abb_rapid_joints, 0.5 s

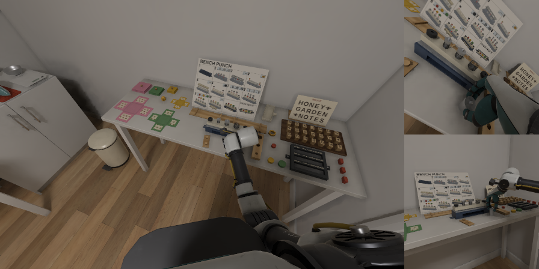R joints 14 2 86 -17 -66 32, 522 -295 846, 2 -1 -100, 87 -49 3, 26, tips 15 25 124, 24 66 126, 6 66 125, -10 40 59, -21 40 54. Torso joints 419. Base. Camera 70 -16 1517, 63 -11 -77, -17 -99 0
MoveAbsJ [13.8,2.0,86.4,-17.4,-66.3,31.7], vmax, fine, tool0;
g_MoveTo 25.9;
Set_thumb [15.1,25.0,124.1];
Set_index [24.0,65.6,125.7];
Set_middle [5.5,66.2,124.7];
Set_ring [-10.0,40.2,59.3];
Set_little [-21.3,39.7,53.6];
Set_torso [418.7];
Set_base [0.0,0.0,0.0];

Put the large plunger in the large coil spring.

MoveAbsJ [25.6,2.2,85.7,-16.0,-76.7,27.9], vmax, fine, tool0;
g_MoveTo 10.9;
Set_thumb [17.0,45.7,118.4];
Set_index [22.1,54.8,122.7];
Set_middle [5.4,57.5,121.7];
Set_ring [-9.6,41.2,56.4];
Set_little [-21.4,41.1,50.9];
